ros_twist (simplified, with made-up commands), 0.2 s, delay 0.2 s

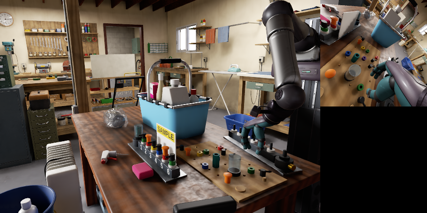R 545 152 103, 0 0 -100, -11 -99 0, 36, tips 15 21 124, 24 72 125, 6 72 126, -10 40 66, -22 39 59. Base. Camera 1165 652 435, -44 -87 -22, -89 45 -3

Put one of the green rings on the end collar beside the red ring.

twist: {linear: {x: 0.004, y: -0.002, z: -0.075}, angular: {x: 0.00, y: 0.00, z: 0.00}}
gripper: {position: 0.036}
thumb: {thumb_x: 0.000, thumb_y: 0.000, thumb_z: 0.000}
index: {index_x: 0.000, index_y: 0.000, index_z: 0.000}
middle: {middle_x: 0.000, middle_y: 0.000, middle_z: 0.000}
ring: {ring_x: 0.000, ring_y: 0.000, ring_z: 0.000}
little: {little_x: 0.000, little_y: 0.000, little_z: 0.000}
cmd_vel: {linear: {x: 0.000, y: 0.000}, angular: {z: 0.00}}
